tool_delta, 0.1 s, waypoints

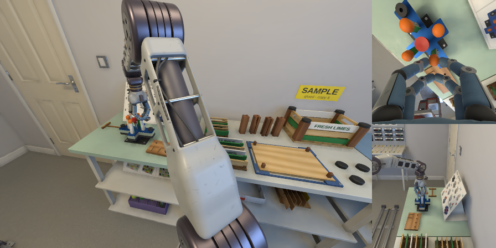R -246 345 650, 0 100 -1, 74 1 68, 16, tips 18 -16 147, 18 16 147, -18 6 143, -18 -5 143. Base. Head -52 31. Camera 511, 0 51 86, 100 0 0

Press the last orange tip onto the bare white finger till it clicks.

R500500502500500500486t500512495i500482493m500492496r500508497 B500500500 E502501
